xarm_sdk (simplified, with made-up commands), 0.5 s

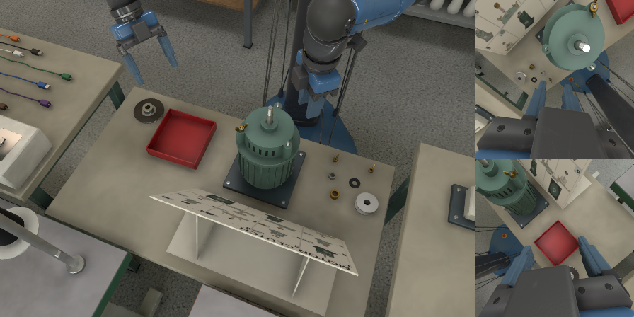R 394 -372 303, 33 38 -86, 75 -66 0, 80. L 439 -9 310, 1 -1 -100, -87 -50 0, 30. Base. Camera 938 -45 914, -49 -13 -86, -20 98 -3
right.set_servo_cartesian([393.8, -372.1, 303.0, -179.9, -30.1, 48.3])
right.set_gripper_position(728)
left.set_servo_cartesian([438.7, -9.4, 309.8, -179.8, -0.5, -60.0])
left.set_gripper_position(273)
base.move(0.0, 0.0, 0.0)

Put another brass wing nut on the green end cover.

right.set_servo_cartesian([394.0, -372.5, 302.7, -179.9, -30.1, 48.3])
left.set_servo_cartesian([414.0, 106.4, 266.1, -179.9, 0.0, -51.4])
base.move(0.1, 0.0, 0.0)
